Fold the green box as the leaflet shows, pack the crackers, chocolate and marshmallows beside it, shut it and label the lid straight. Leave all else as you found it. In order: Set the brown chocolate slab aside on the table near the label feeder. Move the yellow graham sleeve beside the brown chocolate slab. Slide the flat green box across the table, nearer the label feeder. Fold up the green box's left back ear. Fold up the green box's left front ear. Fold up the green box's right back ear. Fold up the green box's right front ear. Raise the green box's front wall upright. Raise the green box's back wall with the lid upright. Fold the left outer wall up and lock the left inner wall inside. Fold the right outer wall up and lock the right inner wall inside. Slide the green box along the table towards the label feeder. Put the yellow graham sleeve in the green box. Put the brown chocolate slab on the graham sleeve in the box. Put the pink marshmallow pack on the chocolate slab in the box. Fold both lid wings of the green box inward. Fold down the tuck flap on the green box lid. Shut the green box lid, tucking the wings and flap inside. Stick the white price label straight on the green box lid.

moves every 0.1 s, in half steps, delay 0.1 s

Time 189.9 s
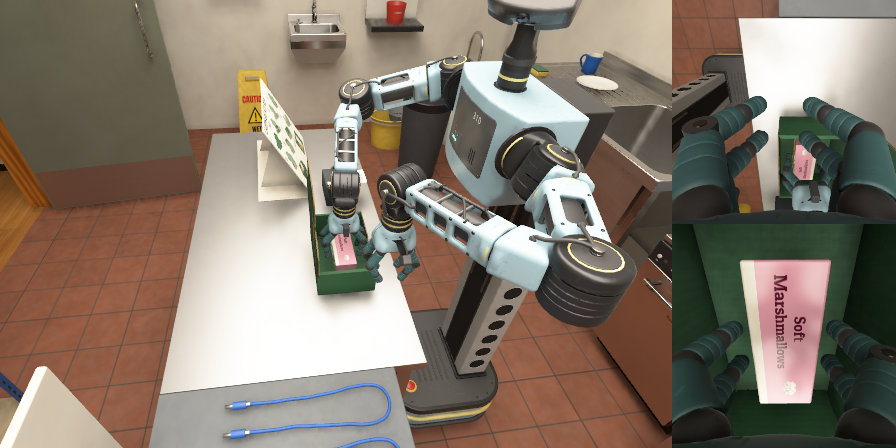C541 R510695446500600500599500514074t518455631i519546631m481545631r481455631e520617519 L533655390500600500401500487033t518525631i519476631m481476631r481525631e584594333

hold
R503490503
R501442501
R501392510e488442520
R499378548
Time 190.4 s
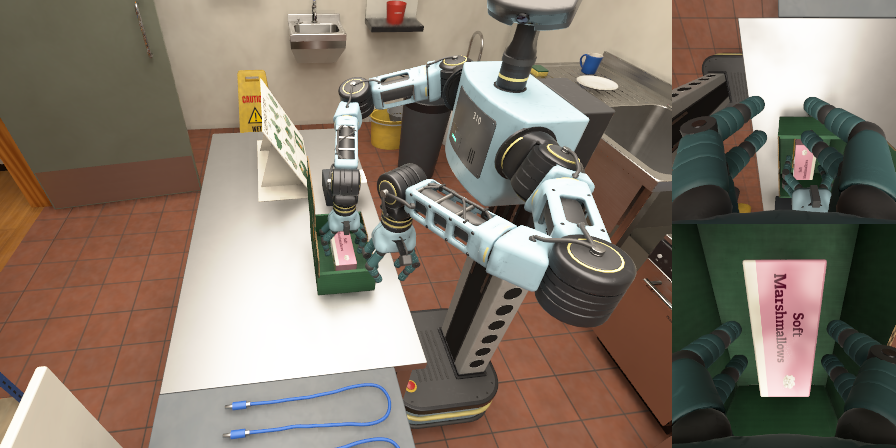C541 R510688446500600500599500514074t518455631i519546631m481546631r481455631e519614520 L533655390500600500401500487034t518525631i519475631m481475631r481525631e584594333

R502396593 L500498503
R501428641496500499500 L491500503507500501500
R498450673492500497500i500499500 L476502501513500502500
R493464697487500496500 L452508497517500503500
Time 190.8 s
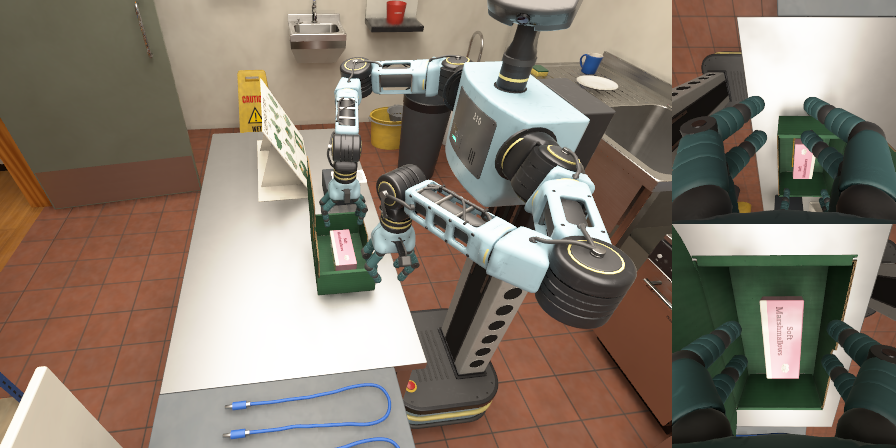C541 R510674464499600498599501514074t518455631i519546631m481546631r481455631e522606540 L532655390500600503401500487034t518525631i519475631m481475631r481525631e584595333

R489472704484500496500 L428512492520500503500
R482476691482500496500 L401518487521500504500
R473478664480500497500 L380520486521500504500
R452474614483500497500e578484569 L360524483521500504500e420498533
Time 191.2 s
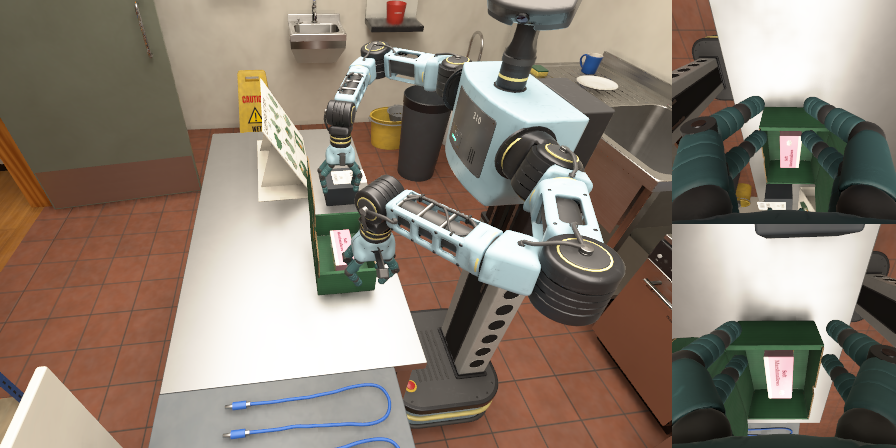C541 R507670494502599487599500514074t518455631i519545631m481546631r481455631e541604568 L518657389499599515401501487034t518525631i519475631m481475631r481525631e579595334

R427468566484500498500e527486522 L356526481521498504500
R385458523486500497500e472484480 L390520485
R359452498486500497500
R386460492
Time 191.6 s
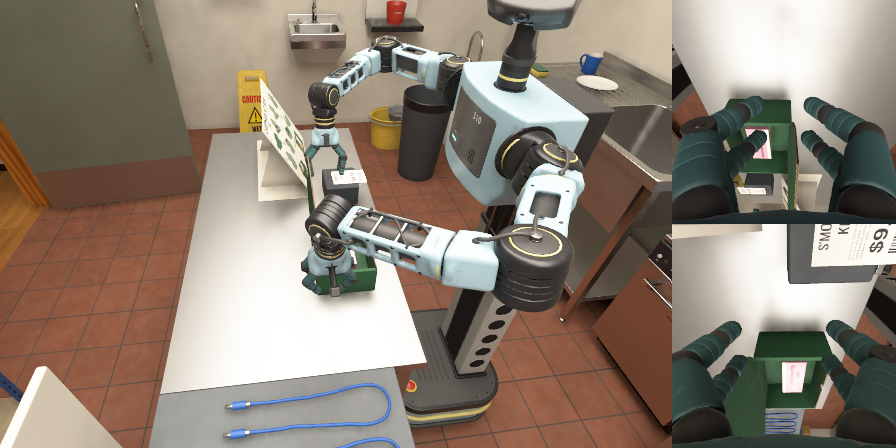C541 R491664501504598479599499514074t518455631i519545631m481546631r481455631e541602569 L499661386498597524401501487034t518525631i519475631m481475631r481525631e568596339

R435472494 L497498500
R480486497497502503500 L504496501500500503500
hold
R501498501 L501498501
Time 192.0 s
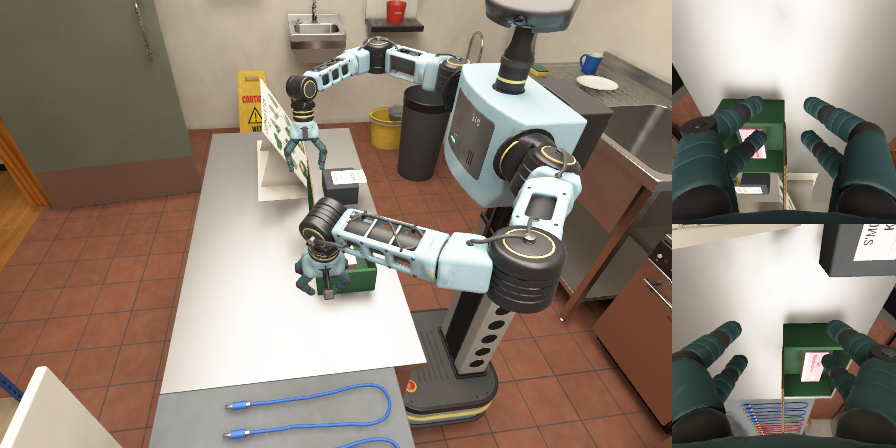C541 R482661500504597476599500513074t518455631i519545631m481546631r481455631e537601565 L498661386497597524401500487034t518525631i519475631m481475631r481525631e568596339

hold
hold
hold
hold
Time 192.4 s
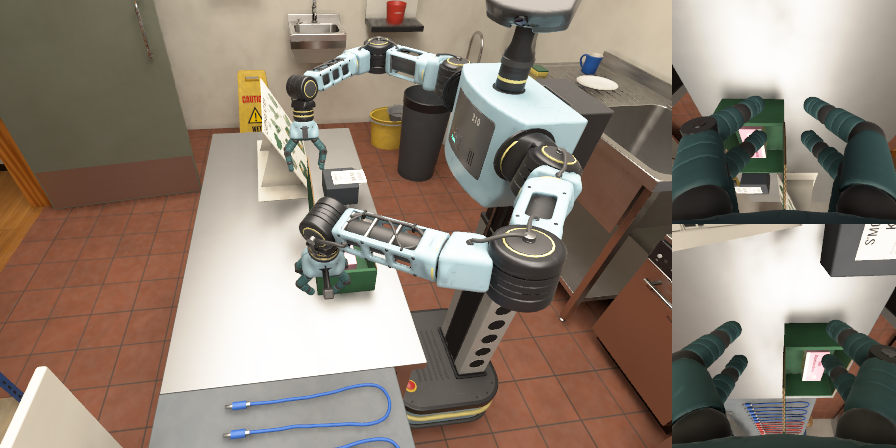C541 R482661500503597476599500513074t518455631i519545631m481546631r481455631e537601565 L497661386497597524401500487034t518525631i519475631m481475631r481525631e568596339

R504500499
hold
hold
hold
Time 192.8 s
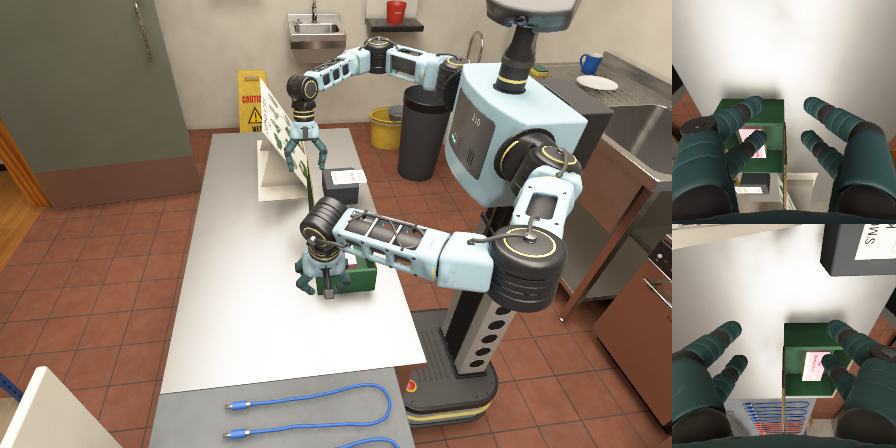C541 R482661500503597476599500513074t518455631i519545631m481546631r481455631e537601565 L498661386497597524401500487034t518525631i519475631m481475631r481525631e568596339

hold
R500498492500498500500t500513500i500487500m500488500r500512500 L501498507500498500500t500495500i500505500m500505500r500495500
R500498480501496499500 L500498517500498497500
R502498459t500512500i500488500m500488500r500512500 L497498537t500498500i500502500m500502500r500498500
R506500438t500512500i500488500m500488500r500512500 L492500558t500495499i500508498m500507498r500492498
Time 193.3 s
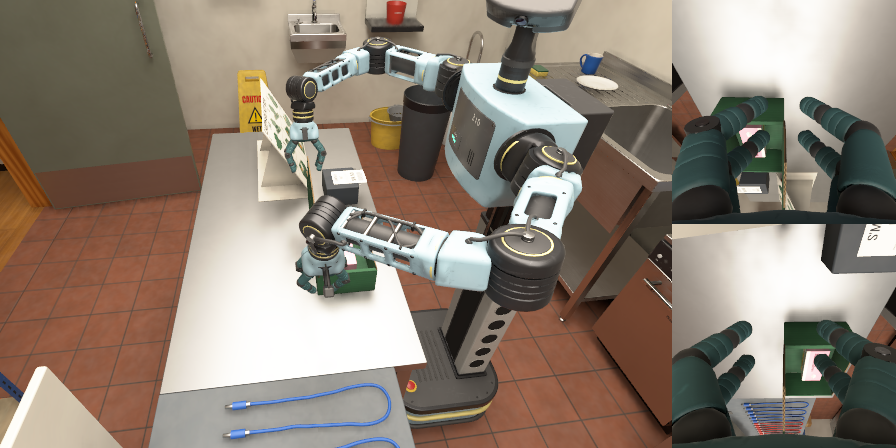C541 R482661497504597476599499515050t518467631i519534631m481535631r481466631e535601563 L497661388497597524401501486026t518521631i519479631m481479631r481521631e566596340

R512500410t500512500i500488500m500488500r500512500 L488500590t501500500i500501500m500501500r500499500
R518500393t500510500i500489500m500488500r500512500 L486500609t500496499i500507498m500506499r500493498e441490543
R517498414t500506499i500491498m500490498r500510498 L492500589t500501501i500498501m500499501r500502501
R512498449t500502500i500496500m500496500r500504500 L497498554
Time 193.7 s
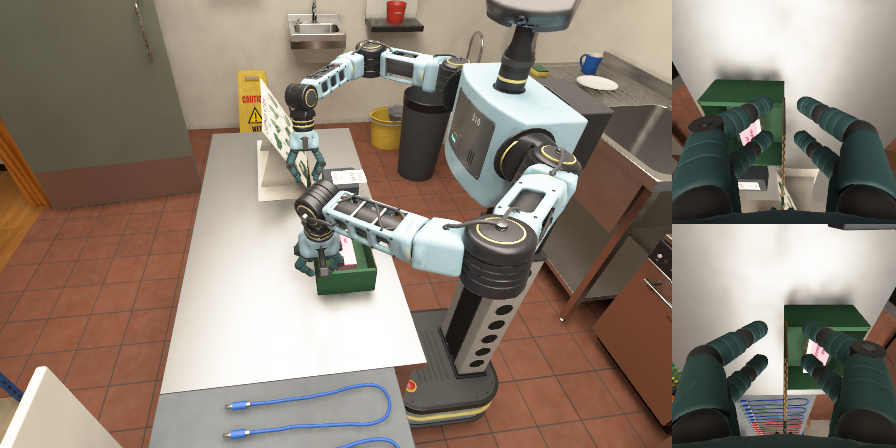C541 R484661483505597477599499515025t518480631i519521631m481522631r481479631e529601555 L495661403498597524401501486019t518518631i519483630m481483630r481517630e558595346

Rt500506498i500491497m500490497r500510497 Li500497501r500503501
R506498494t500513496i500482494m500482493r500519493
Rt500502500i500497500m500497500r500504500
Rt500494502i500507503m500507503r500492503
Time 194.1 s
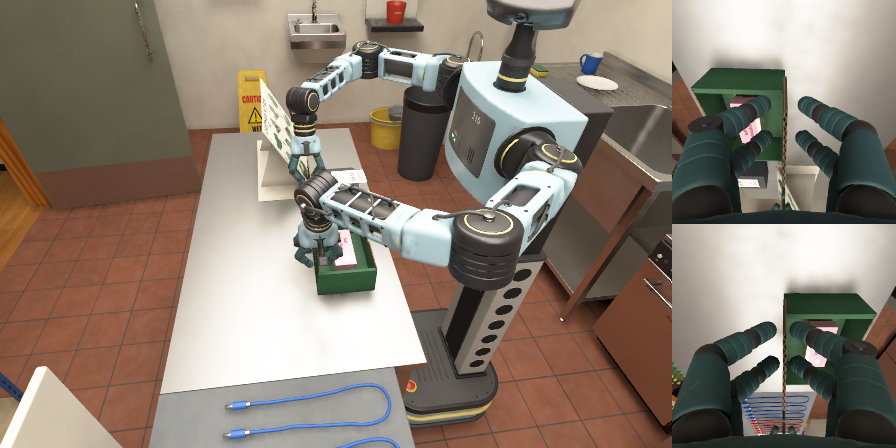C541 R485661480504597477599499515004t518489628i519509627m481509627r481491627e528601554 L495661406498597524401501486023t518520632i519481631m481481631r481519631e557595347

Rt500499503i500508504m500503504r500492504 Lt500494500i500505500m500505500r500495500
Rt500502501
Rt500504500 Lt500494500i500505500m500505500r500495500
Rt500505500m500495500 Lt500494500i500505500m500505500r500495500
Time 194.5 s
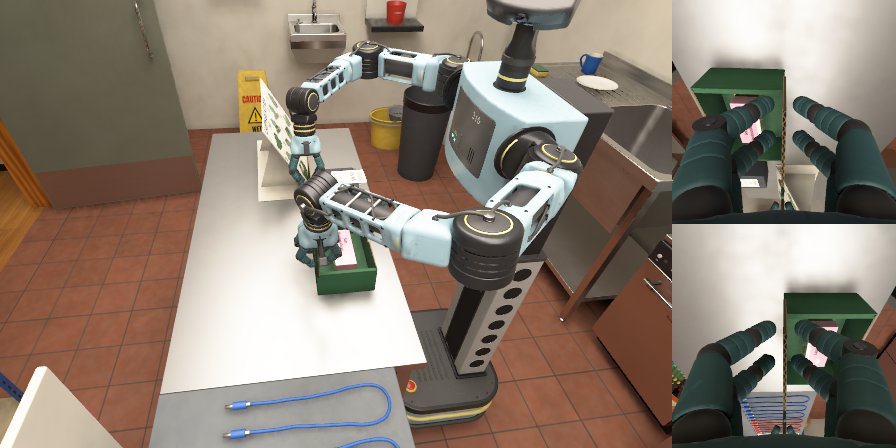C541 R485661480505597477599499515015t518486631i519517631m481513631r481483631e528601554 L495661406498597524401501486013t518514632i519485631m481485631r481515631e557595347

Rt500505500m500495500 Lt500494500i500505500m500505500r500495500
Rt500505500m500495500 Lt500494500i500505500m500505500r500495500
Rt500505500m500495500 Lt500494500i500505500m500505500r500495500
Rt500505500m500495500 Li500505500m500505500r500495500
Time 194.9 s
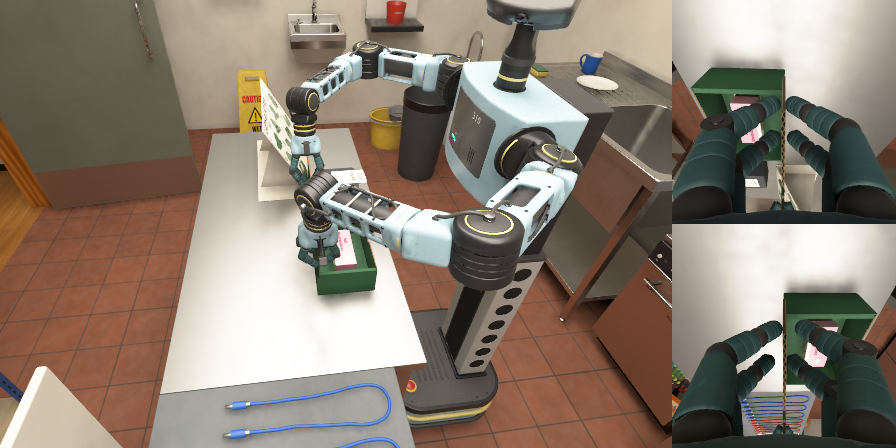C541 R485661480505597477599499515009t518492631i519518631m481509631r481483631e528601554 L495661406498597524401501486001t518507632i519490631m481491631r481510631e557595347

Rt500507496i500486495m500487494r500514495 Lt500499499i500501500m500501500r500495500
Rt500514491i500473487m500475484r500527487 Lt500490495i500514494m500512494r500488494
Rt500520486i500467479m500467475r500533479 Lt500481489i500526484m500524485r500476485
Rt500519488i500474484m500470478r500527483 Lt500476485i500535475m500533477r500467476
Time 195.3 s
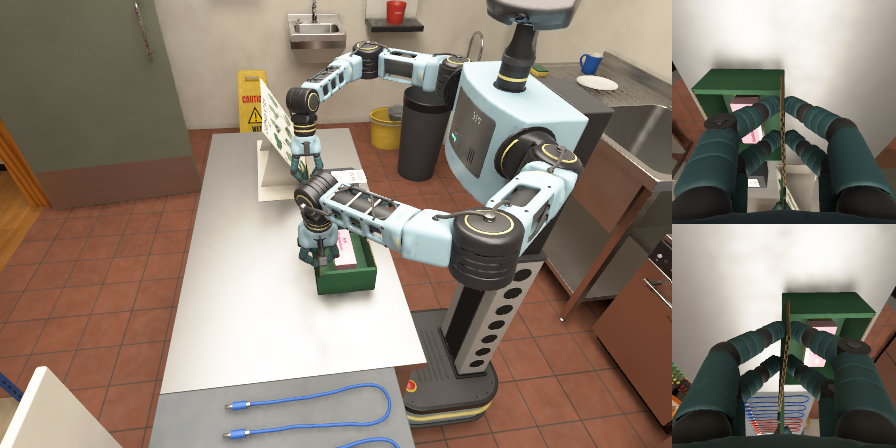C541 R485661480505597477599499515000t518496629i519509628m481505630r481492629e528601554 L495661406498597524401501486000t518505631i519492631m481493631r481507631e557595347

Lr500469477
Rt500518489 Li500533476
R508498500500520500500 L510498502500482500500
R520498503500552500500 L520498506499450501500r500470478
R531498500500582500500 L531498512499420501500
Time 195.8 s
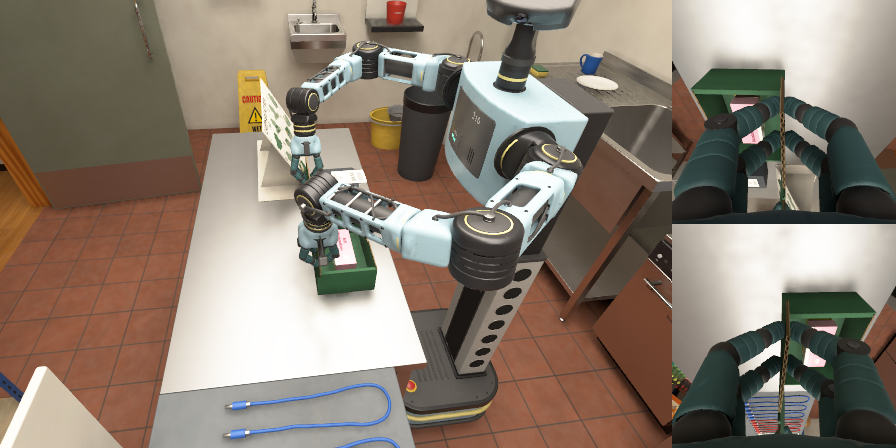C541 R485661480503597476599499510000t518496629i519509628m481505630r481492628e529601555 L495661406497597524402501481000t518505631i519492631m481493630r481506630e558595346

R541496496500598500500 L538498519499402501500
R543496489500606500500 L538498525500396500500e511488492
R540496484500608500500 L534498529500394500500e497480506
R534498478500610500500e489488486 L528498531500394500500
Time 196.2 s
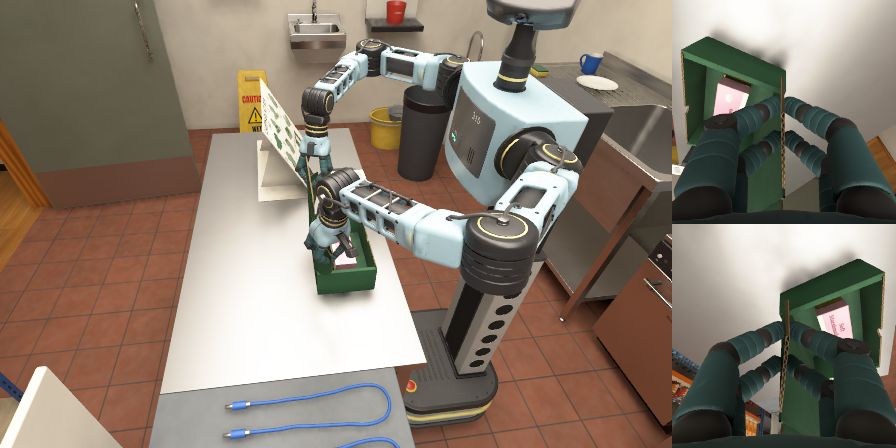C541 R491661479491597478591499459000t518496629i519509628m481505630r481492628e531600558 L500661409485597518424500435000t518505631i519493631m481493630r481506630e560593344

R531498472500610500500 L522498534500392500500
R529498469500610500500 L518498536500392500500
R524498465500610500500 L514498537500392500500
R519498462500610500500 L507498538500392500500
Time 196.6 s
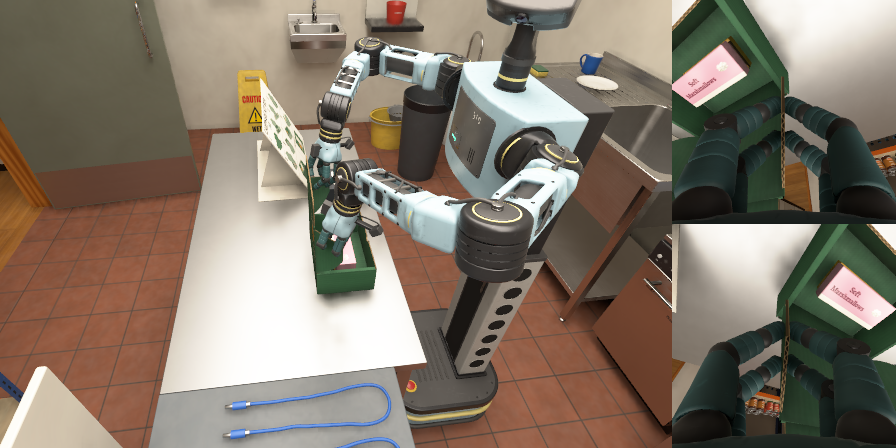C541 R495661475480597488552500414000t518496629i519509628m481505630r481493628e528599553 L503661414478597506473500404000t518505631i519493631m481493631r481506630e555590349

R512498461500610500500e461498429 L501500541500392500500
R507498468500592500500m500469477r500524484 L497500534500408500500
R504498479500560500500 L498498521500440503500
hold
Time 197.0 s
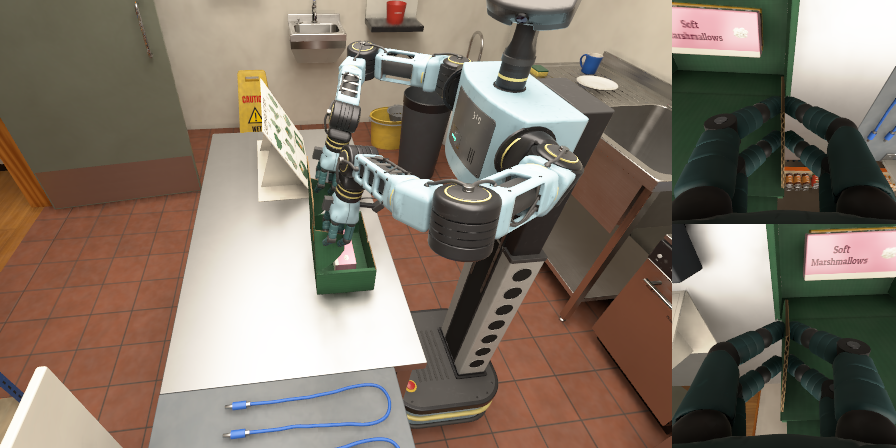C541 R496661469477597501499501400000t518496629i519509628m481506630r481493628e522599543 L503661420479597493527499404000t518505631i519493631m481493631r481505630e548589357

hold
L504498499500496500500
R501498501
hold
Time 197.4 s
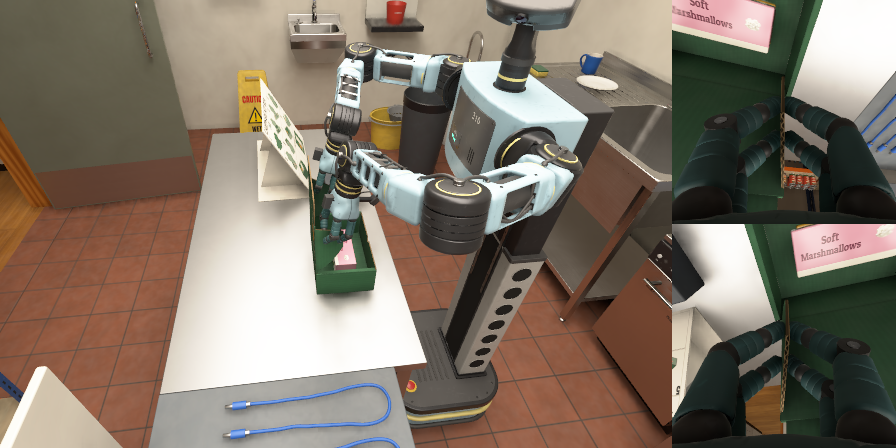C541 R497661469477597503491501400000t518496629i519509628m481505630r481493628e522599542 L503661421478597492535500406000t518505631i519493631m481493631r481505630e547589358

R501498504500496500500t500513493i500481490m500476485r500519489 L501500496500504500500t500483491i500526484m500526484r500477486
R501498516500468500500t500505498i500493497m500491496r500507497 L503500486500532500500t500494497i500510496m500509496r500492496
R500498528499436501500t500499500i500501500m500501500r500499500 L507500473500564500500t500501500i500499500m500499500r500501500
R497498537497412500500t500497500i500503500m500503500r500497500 L506498463503588500500t500503500i500497500m500497500r500503500e549506444
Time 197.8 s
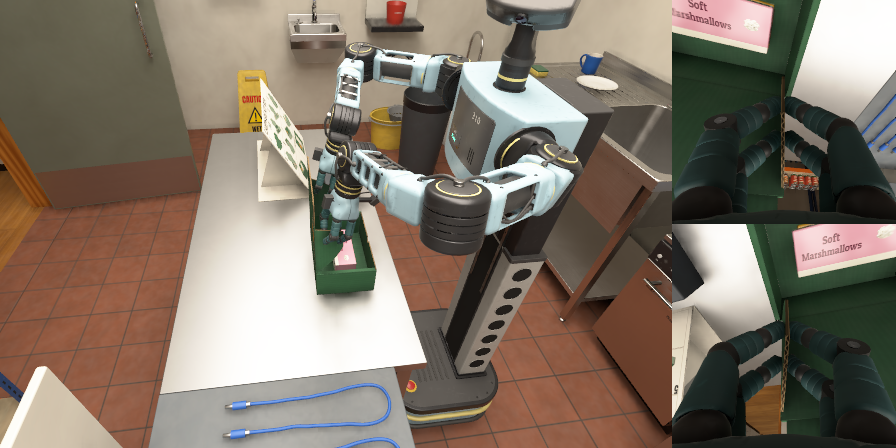C541 R496661470477597501500501400000t518495630i519509629m481507631r481492629e523599545 L503661420478597493526499404000t518506631i519492631m481492631r481506630e549590355

R492498538497400500500t500496500i500505500m500504500r500495500 L503498460503600500500t500504500i500495500m500496500r500505500e552506447
R487498538500396500500 L496500462503604500500t500509500i500491500m500492500r500509500e549508453
R484492535500398500500i500501500r500499500 L496500459501602501500t500510499i500494500r500507500e547510457
R488452534497416500500i500497500r500502500 L526500449501578501500t500506500m500496500
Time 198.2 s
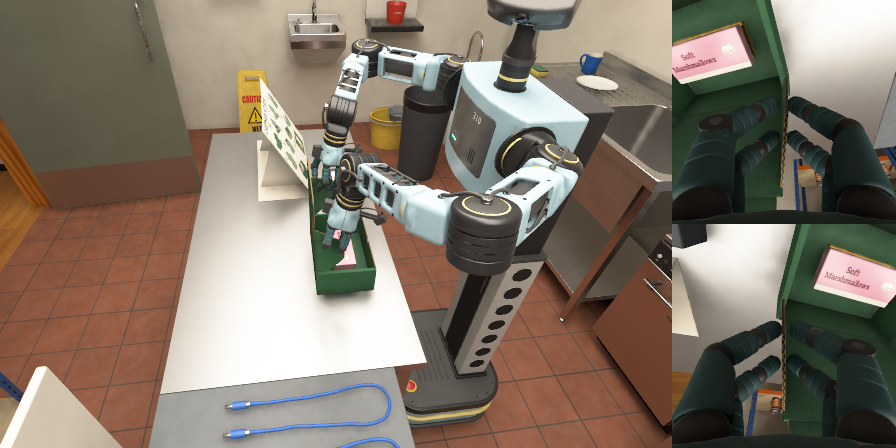C541 R495661475481597488552500414007t518490630i519514629m481511631r481488629e529599555 L503661414478597507472501404012t518514631i519485631m481486631r481513631e558591347

R498410530493434501500 L562498437501552501500t500501500m500499500
R501382518477436503500t500496500i500500501m500504500r500499501 L579498429501538501500
R500376506463428502500t500495501i500502502r500497502 L572498422503540503500
R490384493451424498500i500504502m500504500r500496502 L539502417507556507500t500499500
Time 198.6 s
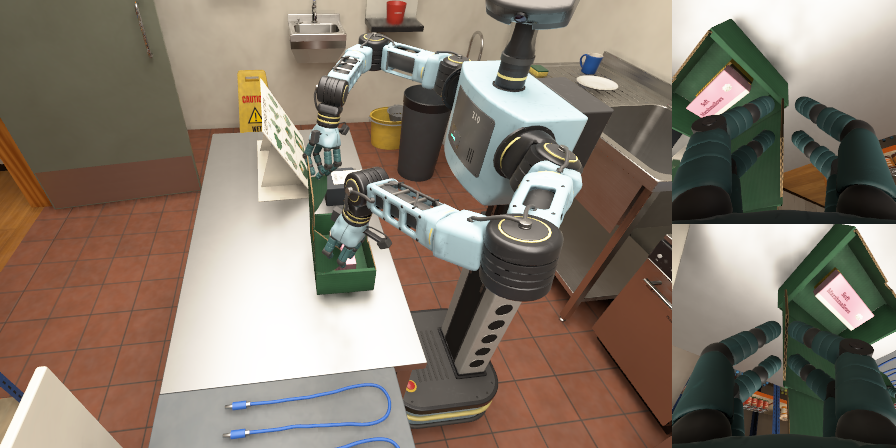C541 R494648479487596475581495442007t518488630i519512629m481513631r481489629e535596563 L511661404480597515443501418017t518517631i519484631m481483631r481516631e573593337

R479396479444426491500t500497501r500496501 L504504415510574510500
R468408450438438479500i500503501r500497501 L471506430514586511500
R459416417437450470500e441514431 L450504451514592511500e511510494
R449424382437456464500e419520389 L420504478518594510500e438502522
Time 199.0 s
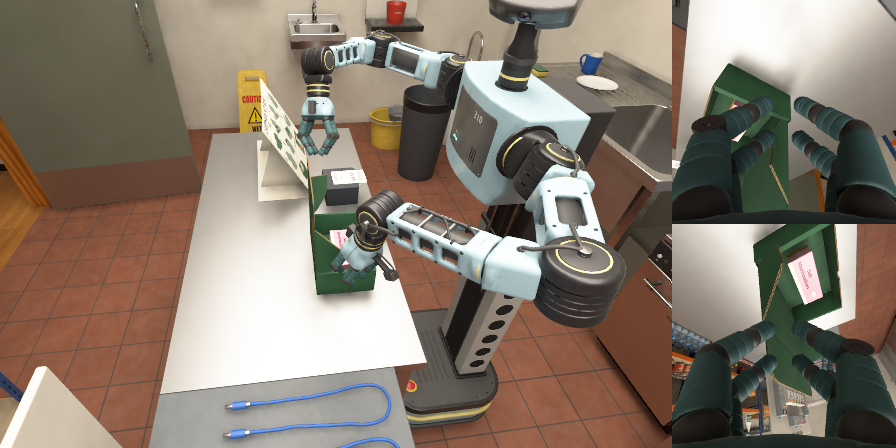C541 R491631474509584446596478481014t518485631i519515631m481516631r481485631e533598560 L512661392484595528416502446016t518516631i519484631m481483631r481516631e582597333

R448434364441462463500e413524359 L398500499518590510500e399502540
R462454389456474473500e436522380 L416498509515566507500e406500541
R482476433473486484500e466516427 L452498511
hold
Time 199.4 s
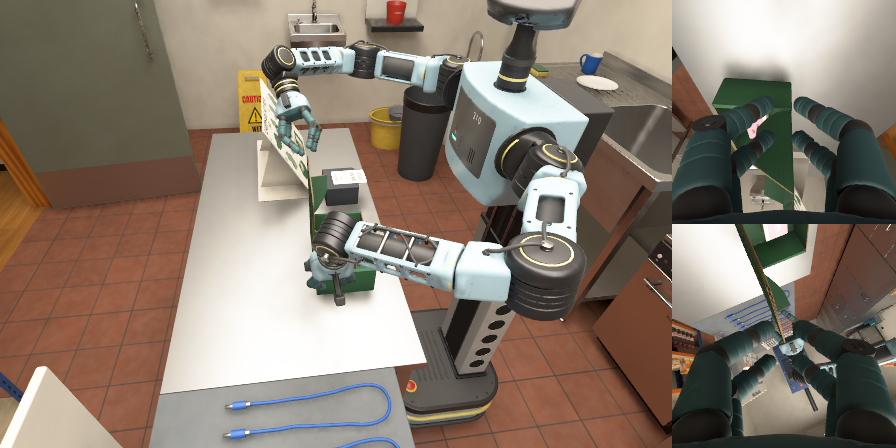C541 R483621455535561429591459509015t518484631i519516631m481516631r481484631e522601542 L498662390497591542401502489016t518516631i519484631m481483631r481516631e569597339

hold
hold
L501500501
R499510499t500505500i500495500m500495500r500505500 Lt500512500i500488500m500488500r500513501
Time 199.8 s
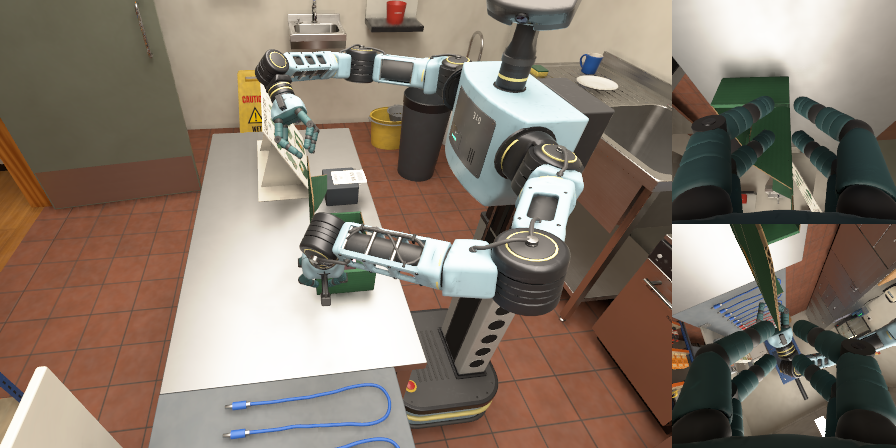C541 R484620453537558428590458512015t518484631i519516631m481516631r481484631e522601541 L498661391497591542400500492016t518516631i519484631m481483631r481516631e569597339

R499524499 Lt500522500i500479500m500479500r500522501
R504530501t500505500i500495500m500495500r500505500 Lt500519500
R507530504500502500500t500505500i500495500m500495500r500505500
R513524504t500505500i500495500m500495500r500505500
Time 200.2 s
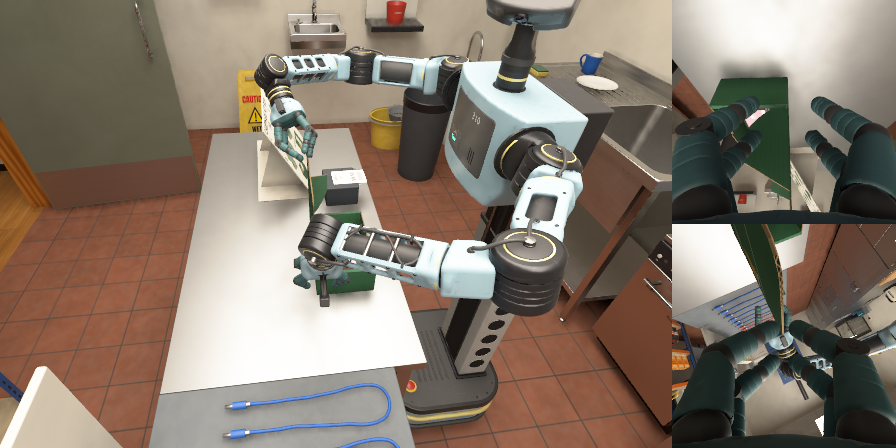C541 R484623453537558428590458512005t518490631i519511631m481511631r481489631e522603542 L497662391497591542400500492054t518536631i519466631m481466631r481534632e569597339

R517520506t500505500i500495500m500495500r500505500
R521514504t500502500i500497500m500497500r500503500
R524512505t500506497i500490496m500491496r500510496
R530510505500500503500t500509496i500486494m500487494r500513494
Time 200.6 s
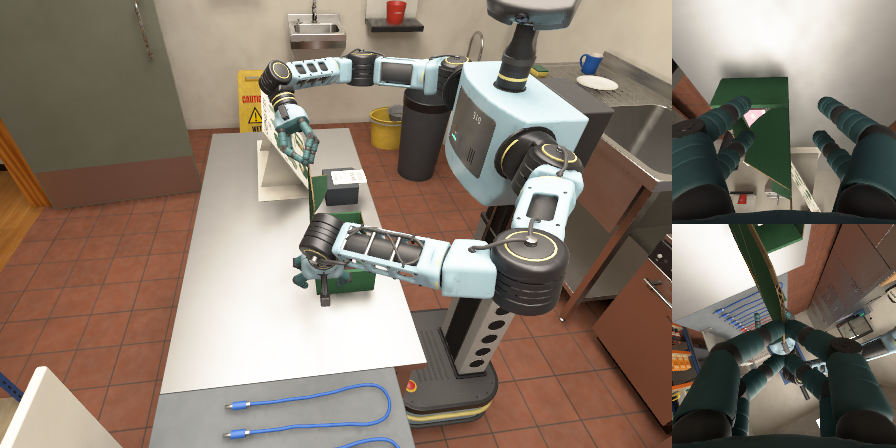C541 R486627453536558427590458511000t518494631i519507632m481507631r481493632e523605545 L497662391497591542400500492058t518538631i519463631m481463631r481537632e569597339

R540512506500500511500i500487494r500513494
R548514506498500518500t500505498i500491496m500491496r500509496e524500544
R551518509498500524500
R549522508497498525500t500504499m500492497r500508497
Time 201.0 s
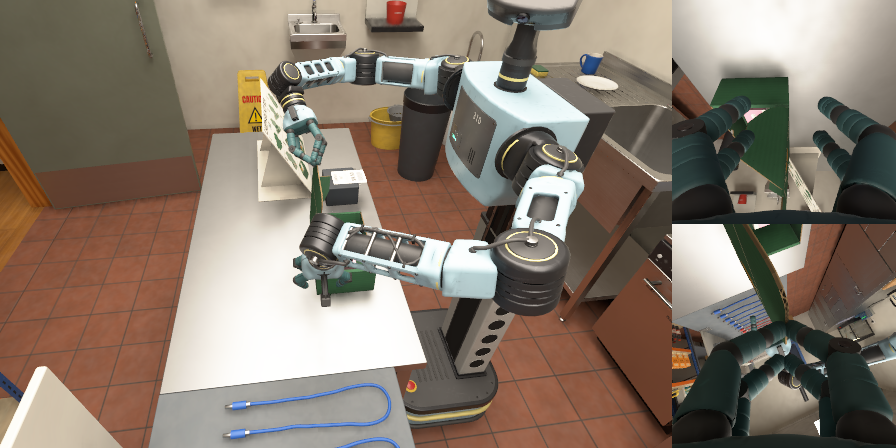C541 R492627454532560427593464511000t518497630i519507631m481506631r481494631e527605551 L498662391497591542400500492059t518538631i519463631m481463631r481537632e569597339

R547528508497498528500t500503499r500508496
R547542508495498538500t501502499
R552560508494500554500t501502499i500489496m500492496
R552578508492500564500
